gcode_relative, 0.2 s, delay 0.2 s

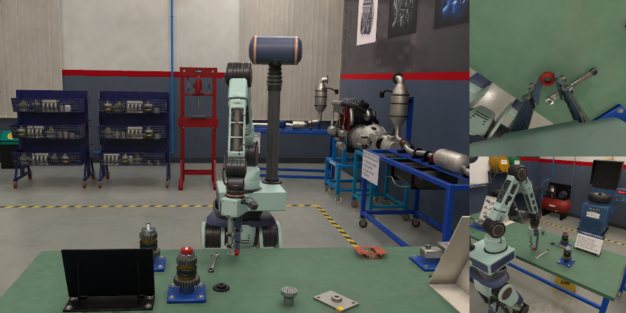R 371 -69 49, 0 -1 -100, 85 -53 0, 32. Base. Camera 1978 -226 628, -98 9 -16, 9 100 2

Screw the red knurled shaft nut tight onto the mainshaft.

G91 G1 X1.3 Y-9.6 Z39.6 A-0.1 B-0.1 C8.2 S0.0
